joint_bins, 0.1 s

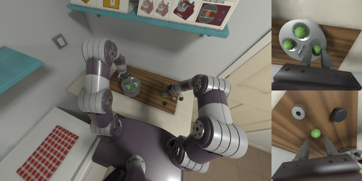R joints -1 18 58 72 50 27 -103, 495 -106 74, 22 35 -91, -87 50 -2, 50. L joints 11 17 25 99 6 31 -26, 459 257 165, 13 -2 -99, 18 98 0, 32. Torso joints 788. Base. Head 18 57. Camera 9 22 770, 51 16 -84, 30 -95 0

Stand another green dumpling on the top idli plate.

127 136 123 130 136 125 120 130 128 128 131 127 128 126 128 84 128 128 128 128 128 128
